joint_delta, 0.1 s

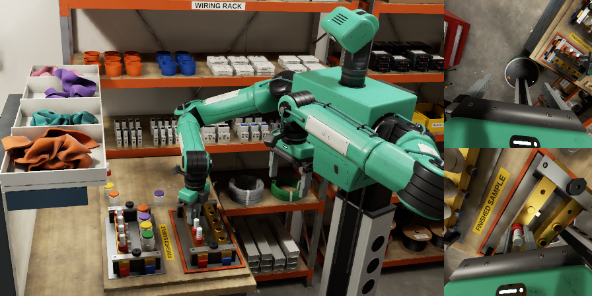R joints 50 51 -70 121 -118 92 133, 456 -220 93, 0 0 -100, -93 -38 0, 25. L joints 106 43 -82 129 110 -97 88, 400 141 395, 0 0 -100, 0 -100 0, 110. Torso joints 770. Base. Camera 1224 999 1039, -52 -74 -43, -83 55 6

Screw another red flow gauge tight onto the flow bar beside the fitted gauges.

R469495537501489515748475 B500500500
